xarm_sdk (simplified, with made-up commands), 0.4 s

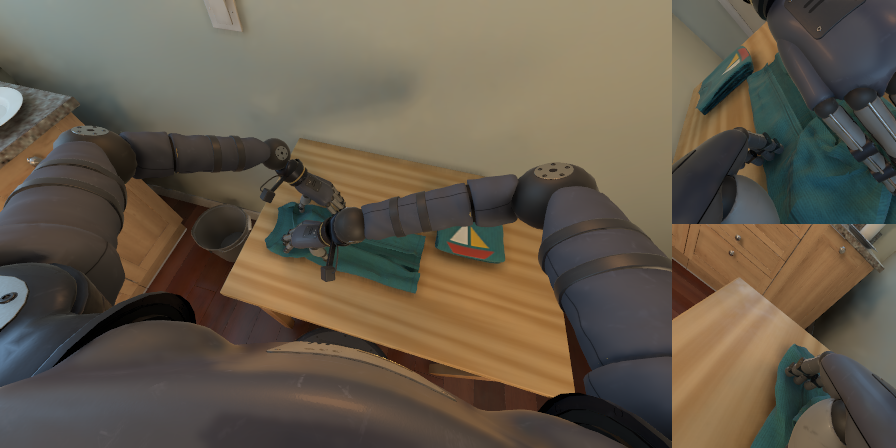R 352 146 797, 1 2 -100, 7 100 2, 96, tips 14 -13 123, 21 107 123, 4 106 125, -12 106 122, -28 105 102. L 484 144 796, 0 -2 -100, 7 100 -2, 96, tips 17 11 122, 21 -106 124, 4 -106 125, -12 -107 122, -28 -104 102. Camera 114 15 1425, 48 11 -87, 22 -98 0
right.set_servo_cartesian([351.8, 145.8, 796.7, 178.8, 0.3, 175.8])
right.set_gripper_position(850)
right.move_thumb(14.0, -12.8, 122.7)
right.move_index(20.9, 107.5, 123.5)
right.move_middle(3.9, 106.5, 125.2)
right.move_ring(-12.4, 106.5, 121.9)
right.move_little(-27.7, 104.5, 102.1)
left.set_servo_cartesian([484.3, 144.4, 796.0, -178.8, -0.2, 176.0])
left.set_gripper_position(850)
left.move_thumb(16.5, 10.9, 122.3)
left.move_index(21.2, -105.7, 123.9)
left.move_middle(4.1, -106.4, 125.0)
left.move_ring(-12.5, -106.8, 121.5)
left.move_little(-28.2, -104.2, 102.2)

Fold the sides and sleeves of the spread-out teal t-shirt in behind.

right.set_servo_cartesian([344.1, 146.9, 795.5, 178.8, 0.1, 175.9])
right.move_thumb(17.0, -11.7, 122.7)
right.move_index(20.9, 106.4, 123.5)
right.move_middle(4.5, 106.6, 125.6)
right.move_ring(-12.4, 106.7, 121.9)
right.move_little(-27.6, 104.0, 102.4)
left.set_servo_cartesian([492.2, 143.8, 795.5, -178.9, -0.1, 176.1])
left.move_thumb(14.5, 7.1, 123.6)
left.move_index(20.9, -106.4, 123.7)
left.move_middle(3.2, -105.7, 125.2)
left.move_ring(-12.3, -107.2, 121.8)
left.move_little(-28.2, -104.3, 101.7)
